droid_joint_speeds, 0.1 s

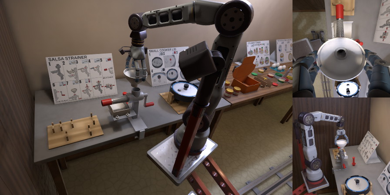R joints -17 -6 114 0 71 31, 628 108 321, 1 1 -100, 97 -25 1, 110, tips 19 -64 148, 18 62 148, -18 65 147, -18 -64 147. Torso joints 429. Base. Camera 13 639 734, 57 -59 -57, -67 -74 10

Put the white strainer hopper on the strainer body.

[0.02, 0.00, 0.14, 0.00, -0.14, -0.02, 0.24, 0.000, 0.000, 0.000, 0.000, 0.000, 0.000, 0.000, 0.000, 0.000, 0.000, 0.000, 0.000, 0.000, 0.000, 0.000, 0.00]
